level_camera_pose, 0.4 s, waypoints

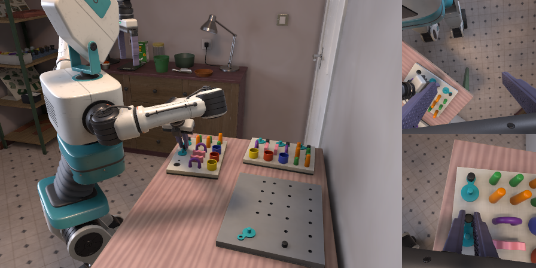R -78 703 1290, 12 89 45, 96 0 -26, 16. L -305 341 1386, 0 100 0, -56 0 83, 128. Camera 1555, 0 45 89, 100 0 0
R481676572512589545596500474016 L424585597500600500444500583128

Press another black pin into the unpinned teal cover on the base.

R481676572512589544596500474026
